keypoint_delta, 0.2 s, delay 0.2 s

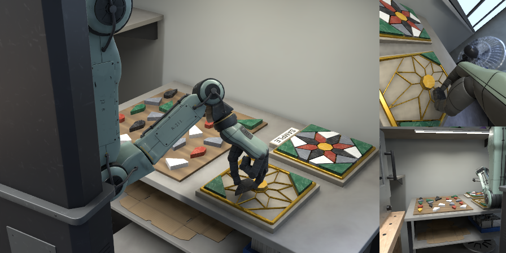R 159 758 1116, -6 99 -16, 95 1 -32, 16, tips 20 31 148, 20 79 150, 9 54 76, -14 52 67. Base. Camera 821, 0 47 88, 100 -1 0

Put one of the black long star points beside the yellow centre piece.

R505504496517500494488499503t501510498i501490498m500500501r500500500 B500500500
